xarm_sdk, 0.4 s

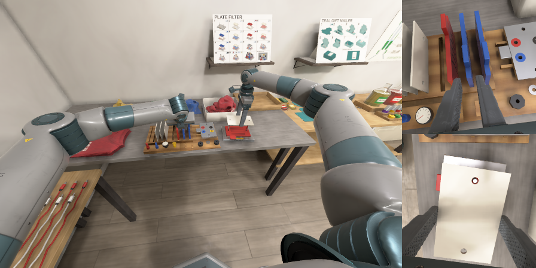R 719 -478 130, 0 0 -100, 94 -34 0, 99. L 736 -118 140, 56 -12 -82, -21 -98 0, 23. Base. Head -18 41. Camera 137 -29 612, 72 -24 -66, -31 -95 0
right.set_servo_cartesian([718.6, -477.6, 129.6, 179.8, -0.2, 70.0])
right.set_gripper_position(657)
left.set_servo_cartesian([736.0, -117.9, 140.2, -179.9, -35.2, -12.1])
left.set_gripper_position(155)
base.move(0.0, 0.0, 0.0)
head.move(-18.3, 40.8)

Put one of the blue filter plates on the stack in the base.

right.set_servo_cartesian([719.0, -478.6, 121.8, 179.9, 0.2, 70.6])
right.set_gripper_position(591)
left.set_servo_cartesian([750.1, -120.6, 117.1, -180.0, -35.2, -12.1])
base.move(-0.1, 0.0, 0.0)
